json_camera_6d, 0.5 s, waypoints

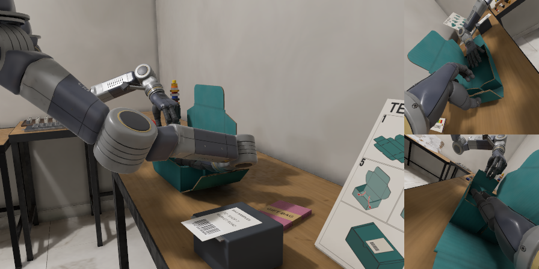R -25 144 981, -30 82 49, -38 -57 73, 30, tips 56 104 74, 26 143 97, 5 154 102, -18 145 97, -40 122 86. L -121 -10 1160, 13 99 5, -59 3 81, 53, tips 15 -13 124, 24 -80 125, 6 -80 125, -10 -40 66, -21 -39 59. Base. Camera 1095, -3 -98 -20
{"right": {"position": [-0.025, 0.144, 0.981], "rotation": [-0.875, -0.035, -0.484, -0.380, -0.570, 0.729], "gripper": 0.030, "thumb": [0.056, 0.104, 0.074], "index": [0.026, 0.143, 0.097], "middle": [0.005, 0.154, 0.102], "ring": [-0.018, 0.145, 0.097], "little": [-0.040, 0.122, 0.086]}, "left": {"position": [-0.121, -0.010, 1.160], "rotation": [-0.797, 0.138, -0.588, -0.589, 0.034, 0.807], "gripper": 0.053, "thumb": [0.015, -0.013, 0.124], "index": [0.024, -0.080, 0.125], "middle": [0.006, -0.080, 0.125], "ring": [-0.010, -0.040, 0.066], "little": [-0.021, -0.039, 0.059]}, "base": [0.000, 0.000, 0.000]}

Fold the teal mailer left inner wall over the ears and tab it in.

{"right": {"position": [-0.027, 0.155, 0.982], "rotation": [-0.871, -0.051, -0.488, -0.372, -0.581, 0.724], "gripper": 0.029, "thumb": [0.056, 0.104, 0.075], "index": [0.026, 0.143, 0.097], "middle": [0.005, 0.154, 0.102], "ring": [-0.018, 0.144, 0.098], "little": [-0.040, 0.123, 0.086]}, "left": {"position": [-0.096, -0.018, 1.109], "rotation": [-0.797, 0.139, -0.588, -0.589, 0.036, 0.807], "gripper": 0.050, "thumb": [0.015, -0.015, 0.124], "index": [0.024, -0.080, 0.125], "middle": [0.006, -0.080, 0.125], "ring": [-0.010, -0.040, 0.066], "little": [-0.021, -0.039, 0.059]}, "base": [0.000, 0.000, 0.000]}
